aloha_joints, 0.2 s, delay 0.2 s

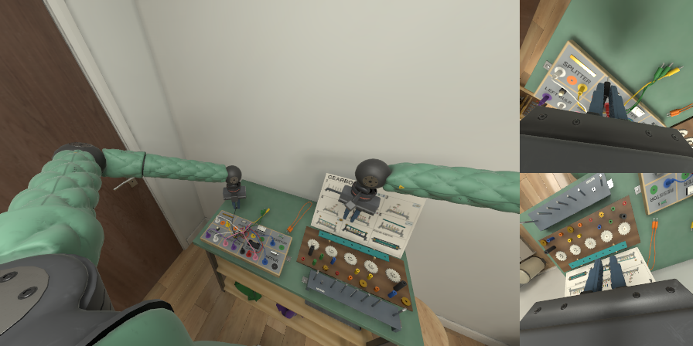R joints 95 45 -107 123 -96 76 -89, 631 -133 297, 1 0 -100, 23 97 0, 14. L joints 75 62 -103 109 77 -68 -104, 663 366 110, -4 -3 -100, 45 -89 1, 11. Torso joints 897. Camera 145 32 827, 72 28 -63, 36 -93 0
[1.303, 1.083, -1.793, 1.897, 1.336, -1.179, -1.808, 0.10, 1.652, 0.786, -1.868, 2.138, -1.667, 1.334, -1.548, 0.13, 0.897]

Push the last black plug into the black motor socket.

[1.270, 1.162, -1.724, 1.894, 1.632, -1.172, -1.560, 0.00, 1.652, 0.786, -1.868, 2.140, -1.667, 1.334, -1.547, 0.13, 0.897]
